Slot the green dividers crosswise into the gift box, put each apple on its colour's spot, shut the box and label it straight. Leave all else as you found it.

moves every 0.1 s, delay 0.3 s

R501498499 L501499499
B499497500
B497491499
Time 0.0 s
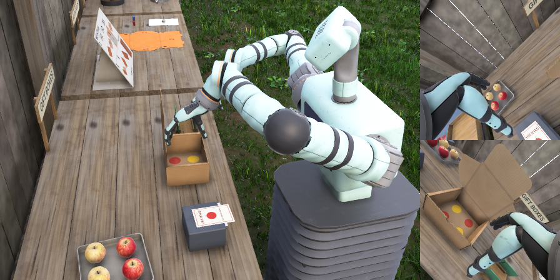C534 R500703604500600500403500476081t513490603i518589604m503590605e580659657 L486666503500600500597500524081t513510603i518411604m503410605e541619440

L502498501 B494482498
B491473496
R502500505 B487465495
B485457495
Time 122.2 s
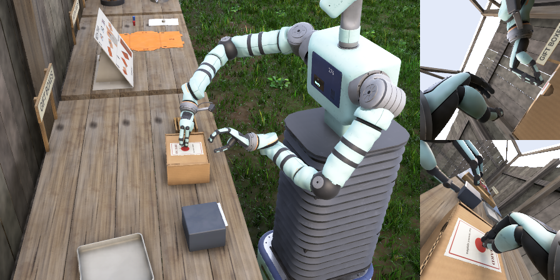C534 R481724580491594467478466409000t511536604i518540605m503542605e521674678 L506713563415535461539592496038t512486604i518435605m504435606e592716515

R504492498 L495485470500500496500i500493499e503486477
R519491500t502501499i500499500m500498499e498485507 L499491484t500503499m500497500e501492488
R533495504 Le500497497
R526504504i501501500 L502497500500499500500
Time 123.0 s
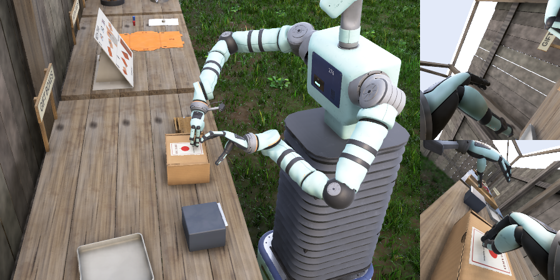C534 R491724581491594467478466409000t511536603i518541605m503542605e522670682 L503703539420546461550586497081t513510603i518411604m503410605e595706496

R500484498
R501474500
R502469504t502504499i499500500
R500470518
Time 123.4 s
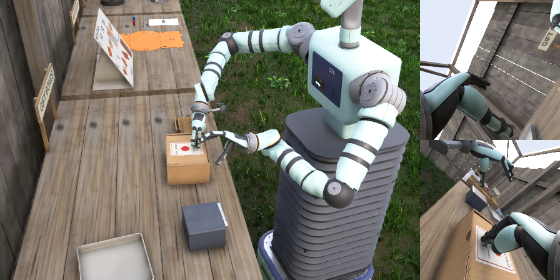C534 R491725581492594467478466409000t511537603i519540605m503542605e522670682 L502703539420546461551586497081t513510603i518411604m503410605e595706496

R498473532t502503500
R497477540t502492503i501510503m500510503
R497481543t502470504i501531504m498531504
R497483544t501457500i501544500m500540501
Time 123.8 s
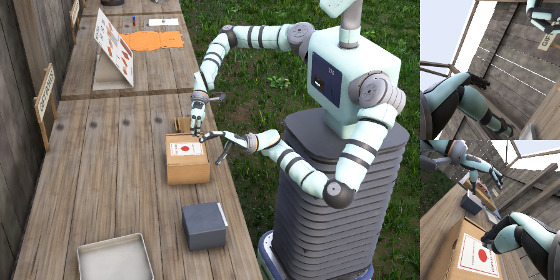C534 R490712586491594467478466409000t511536603i518540605m503542605e525661690 L502703539420546461551586497081t513510603i518411604m503410605e595706496

R496484542t501461497i499539497m501537497
R497486536
R498489527
R499494514
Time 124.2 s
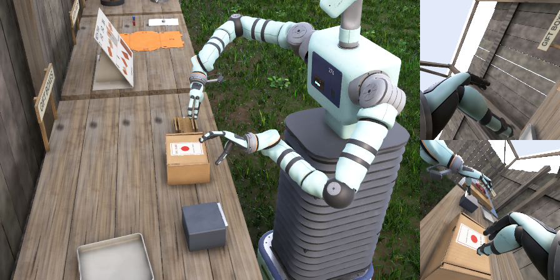C534 R488705603491594467478466409041t512513608i519566609m502567609e532657701 L502703539420546461551586497081t513510603i518411604m503410605e595706496

hold
R501498500m500501500
hold
hold
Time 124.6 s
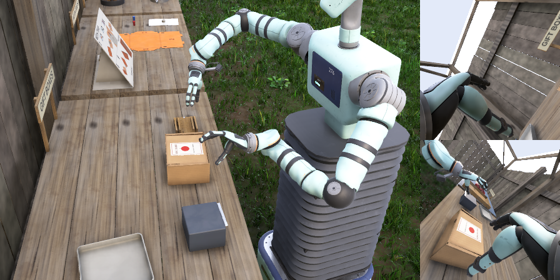C534 R487700615492594467478466409081t513490603i518589604m503589605e538655708 L502703540420546461551586497081t513510603i518411604m503410605e595706496

hold
L502498500
R501499499 L503498500
hold
hold
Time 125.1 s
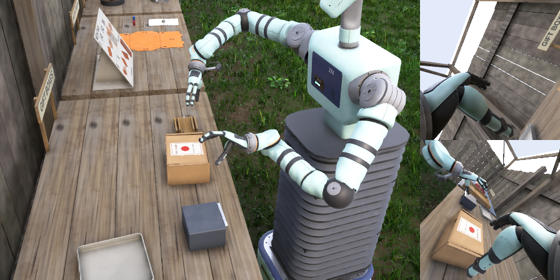C534 R487700615492594467478466409081t513489603i518589604m503590605e538655708 L502703540420546461551586497081t513510603i518411604m503410605e595706496

hold
L501499500
hold
hold
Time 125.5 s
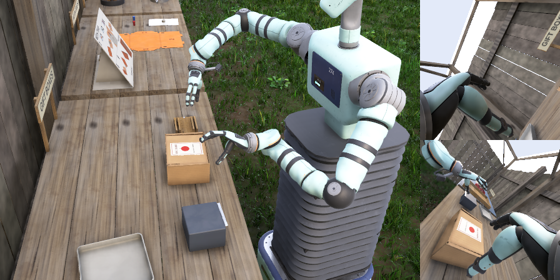C534 R487700615492594467478466409081t513489603i518589604m503590605e538655708 L503703540420546461551586497081t513510603i518411604m503410605e595707496

hold
hold
hold
hold
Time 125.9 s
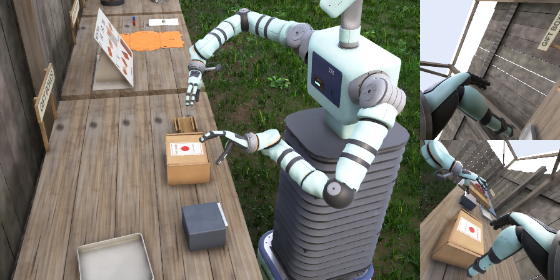C534 R487700615492594467478466409081t513489603i518589604m503590605e538655708 L503703540420546461551586497081t513510603i518411604m503410605e595707496

hold
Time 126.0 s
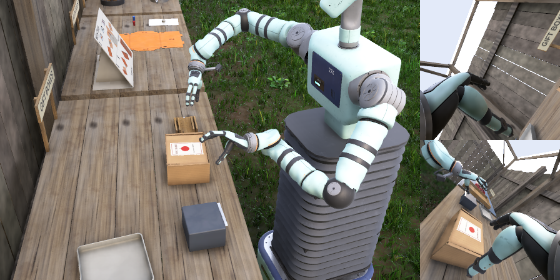C534 R487700615492594467478466409081t513489603i518589604m503590605e538655708 L503703540420546461551586497081t513510603i518411604m503410605e595707496

hold
hold
hold
hold
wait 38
done
